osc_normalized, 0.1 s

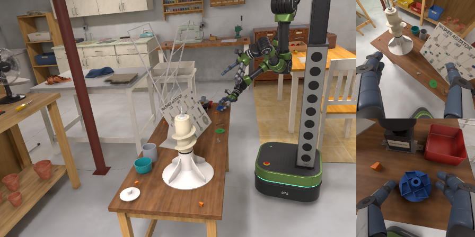R 521 61 21, 73 25 -64, 41 -91 11, 85, tips 0 -51 146, 12 51 147, -12 50 147. L 318 552 422, 53 57 -63, 71 -70 -4, 126, tips 0 75 145, 12 -74 147, -12 -74 147. Base. Camera -52 2019 852, 40 -82 -41, -91 -40 -10

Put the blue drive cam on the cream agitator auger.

[0.000, 0.000, 0.000, 0.000, 0.000, 0.000, -0.33, 0.000, 0.026, 0.000, 0.000, 0.000, 0.000, 0.000, -0.029, 0.000, 0.000, 0.000, 0.000, 0.000, 0.000, 0.000, -1.00, 0.000, 0.000, 0.000, 0.000, 0.000, 0.000, 0.000, 0.000, 0.000, 0.000, 0.000, 0.000]
